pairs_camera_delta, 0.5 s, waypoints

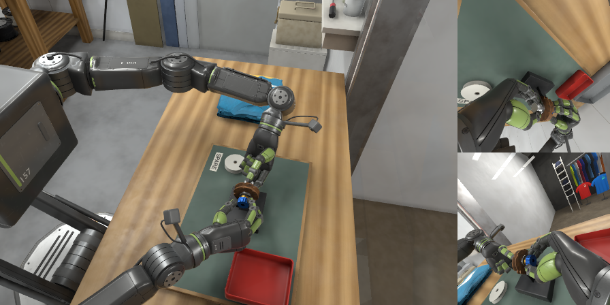R 30 118 768, 27 -47 84, 96 9 -27, 20, tips 16 30 124, 24 64 126, 6 66 125, -10 42 56, -22 41 52. L 51 72 812, -50 64 -58, -2 -68 -73, 15, tips 14 -33 123, 24 -62 125, 6 -63 124, -10 -43 56, -22 -42 51. Base. Camera 742, 1 -67 -74

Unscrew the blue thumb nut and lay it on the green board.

R: position x=+1 y=+1 z=+0 rotation rx=+4.1 ry=-11.8 rz=+10.8 grip=+8 thumb thumb_x=+0 thumb_y=-4 thumb_z=+0 index index_x=+0 index_y=+4 index_z=+0 middle middle_x=+0 middle_y=+3 middle_z=+0 ring ring_x=+0 ring_y=+0 ring_z=+0 little little_x=+1 little_y=-1 little_z=+1 | L: position x=-2 y=-1 z=+1 rotation rx=-4.5 ry=+11.0 rz=-10.2 grip=-15 thumb thumb_x=+3 thumb_y=-16 thumb_z=-5 index index_x=-2 index_y=+8 index_z=-3 middle middle_x=+0 middle_y=+9 middle_z=-4 ring ring_x=+0 ring_y=+0 ring_z=+0 little little_x=+1 little_y=+0 little_z=+0 | base forward=+0 left=+0 turn_left=+0.0
